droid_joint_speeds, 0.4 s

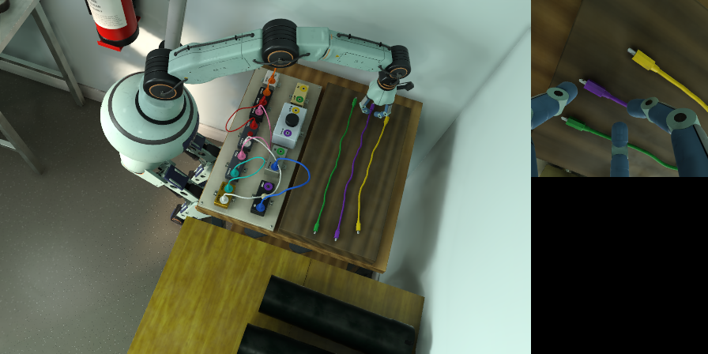R joints -18 45 50 -3 74 109, 607 204 870, 0 2 -100, -1 -100 -2, 45, tips 0 -56 147, 15 9 147, -15 9 146. Torso joints 156. Base. Camera 441 -784 2196, -7 43 -90, 95 31 8

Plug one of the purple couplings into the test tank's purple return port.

[0.00, 0.03, 0.08, 0.00, -0.11, 0.10, 0.69, 0.000, 0.000, 0.000, 0.000, 0.000, 0.000, 0.000, 0.000, 0.000, 0.000, 0.000, 0.000, 0.000]
